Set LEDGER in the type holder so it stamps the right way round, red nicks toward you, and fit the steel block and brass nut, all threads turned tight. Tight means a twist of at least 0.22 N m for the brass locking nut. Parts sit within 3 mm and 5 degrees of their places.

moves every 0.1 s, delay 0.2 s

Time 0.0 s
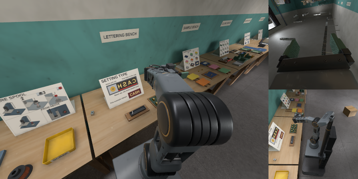C541 R567569366596506529471504596094e522541271

hold
B499500498
B496500492
B492500482
B487500473
B483501465
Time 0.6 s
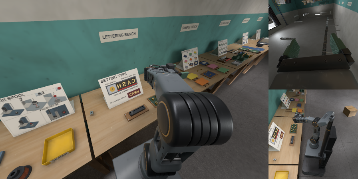C541 R567569366596506529471504596094e522541271

R501500499 B480501458
R501500500 B476501451
B473501445
B471502439
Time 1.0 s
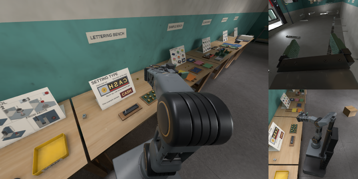C541 R567569366596506529471504596094e521541272

B468502434
R501500499 B466502431
B464503426
B462503421
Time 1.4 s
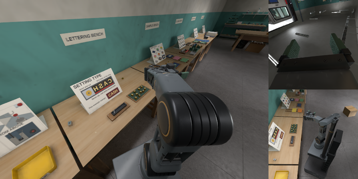C541 R567569366596506529471504596094e522541271

B461503422
B461503421
B461503420
B461503421
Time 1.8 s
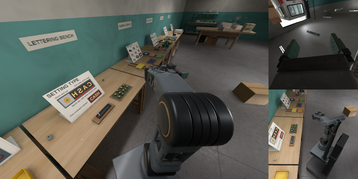C541 R568569366596506529471504596094e522541271

B462503424
B464503426
B465503430
B467502434
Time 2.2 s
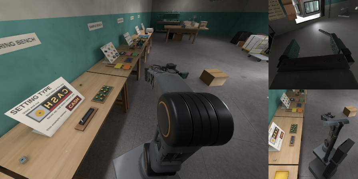C541 R568569366596506529471504596094e521541273

B470502440
R499500501 B473502444
B477502452
R499500501 B479501459
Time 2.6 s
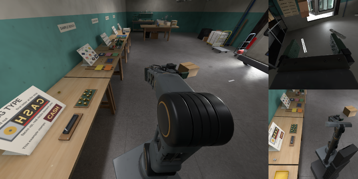C541 R568569366596506529471504596094e521541272

B483501466
R499500500 B487501473
B491501480
B495501489
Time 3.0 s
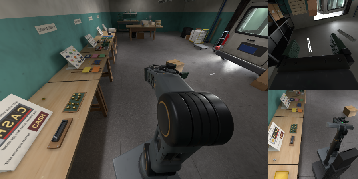C541 R567568366596506529471504596094e522541272

R499500500
hold
hold
hold
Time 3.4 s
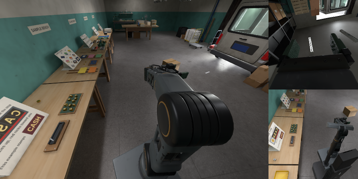C541 R567569366596506529471504596094e522541271

B501500502
B507500509
B515500520
B523501528
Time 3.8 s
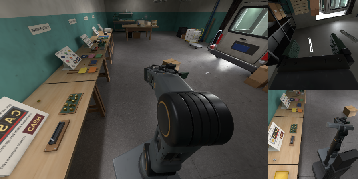C541 R567569366596506529471504596094e522541271

R499500501 B531501537
B538501544
B544502552
R499500501 B549502562
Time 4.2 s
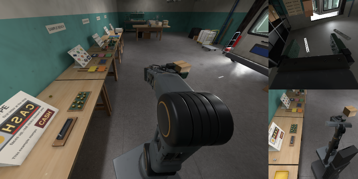C541 R567568366596506529471504596094e523541270

R498500501 B553503567
B556503572
B559504576
B559504577
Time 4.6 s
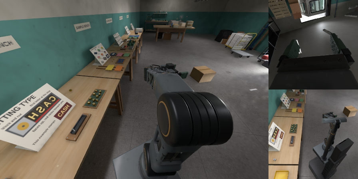C541 R567569366596507529471504596094e524541269

B560504577
B559504575
B554504571
B552504567
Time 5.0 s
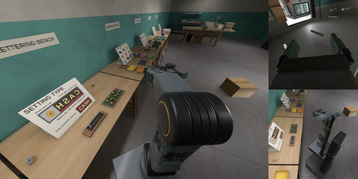C541 R567569366596506529471504596094e524541268

B547503559
B541502550
B535502544
B527502536
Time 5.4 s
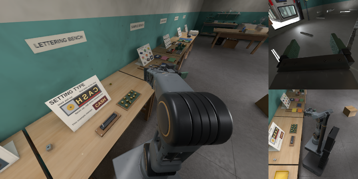C541 R567569366596506529471504596094e523541269

R501500499 B519501524
B511501512
R502500498
hold
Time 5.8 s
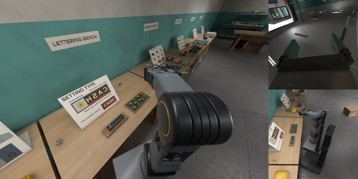C541 R567569366596506529471504596094e523541271

R501499499
R500500501
hold
hold
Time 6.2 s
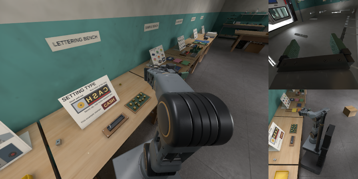C541 R567569366596506529471504596094e522541271

hold
hold
hold
R499503502502500502460 B500500500
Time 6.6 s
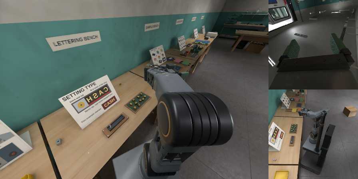C541 R567569366596506529471504596094e522541271

R497507504505500504460
R495510507508500506460
R494513508510499508500
R493515509512499510460
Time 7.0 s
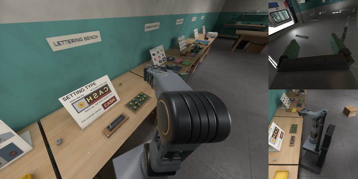C541 R566571367595509529471497596091e522541272

R492517510513500511460
R492518511514500512461
R491519511514500512500
R490520511513501512500
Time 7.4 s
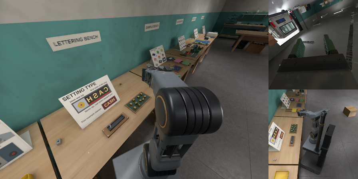C541 R563578372593518532472475593055e522541276

R489521512513502512500
R490520511513502512500
R490520509513502512500
R490520508513503513500
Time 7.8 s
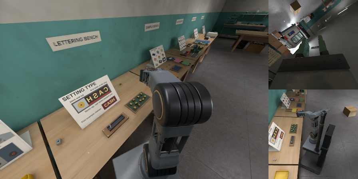C541 R559587377590527535481451585029e521541281

R489519509513504513500
R489519508513504512500
R489519508512504512500
R489519507512505513500
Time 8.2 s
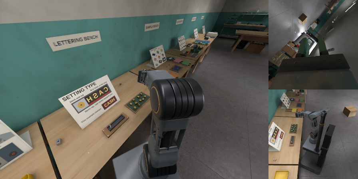C541 R554595381585536537496433574029e520542285

R488519507512505513500
R488519507512506513500
R488519506511507513500
R488520506511507512500
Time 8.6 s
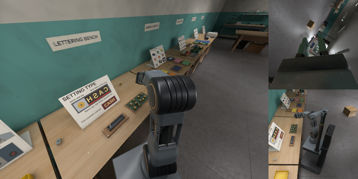C541 R549604384580545539516421559029e519543290

R488519505511507512500
R487519505511507513500
R487518505511507513500
R487518504510508512500
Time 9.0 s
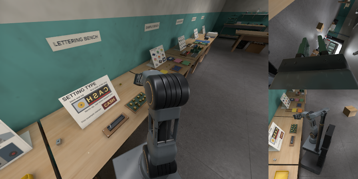C541 R543613387575553539537417542029e518545294

R487518504509509512500
R487518504509509512500
R488518503510510512500
R487518502510510512500
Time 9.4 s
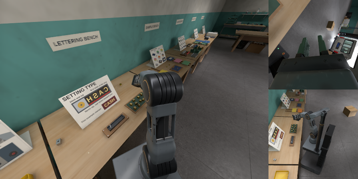C541 R537621389569561539557421523029e517546299

R486518503509510512500
R487517503509510512500
R487518502509511512500
R487518501508511512500
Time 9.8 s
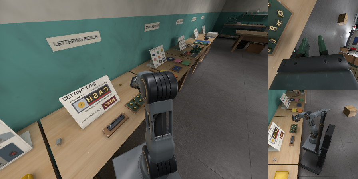C541 R531629390564567538572431501029e515548303

R486517501508511512500
R487516501508512511500
R487517501507512511500
R487517501507512511500
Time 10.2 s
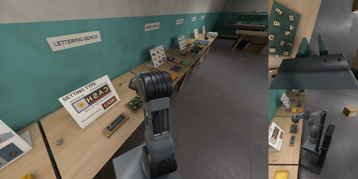C541 R525637391557573537582446479029e513550306

R487517500507513511500
R486516500507513511500
R486517499507513511500
R487516499506513511500
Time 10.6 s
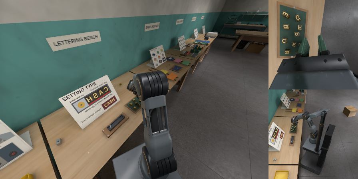C541 R520644391551579534583464458029e511552310

R487516499506514510500
R487516499506514510500
R487516499506514510500
R489515499505513510500
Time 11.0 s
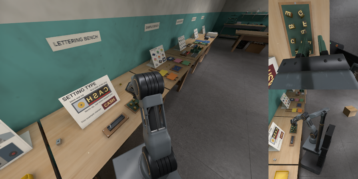C541 R514652391546583532576482438029e509555313

R490515499504512509500
R492517499503509506500
R494519500502505504500
R497519499501502502500
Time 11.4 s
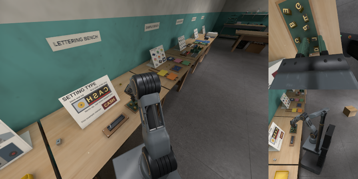C541 R509659391540587530564497423029e508557316

R499516500
R500509500
hold
hold
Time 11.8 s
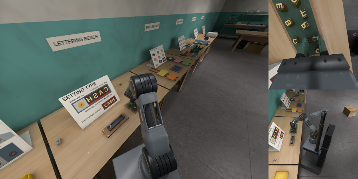C541 R507666391539587530562500421029e506561320

R500500500498498500505
R500501500496495500500
R500501500494492500500
R499500500493490501500
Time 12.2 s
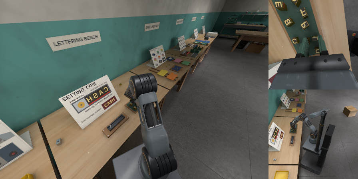C541 R507666391538588529564498423029e506561321

R499500500491488501500
R499500500489486500500
R499501500489486500500
R499501500489486501500
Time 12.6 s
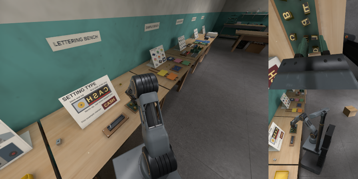C541 R507667391533591524576490435034e507561321

R499501500490486502500
R499501500491485503500
R499500500492484504500
R499500500493484505500
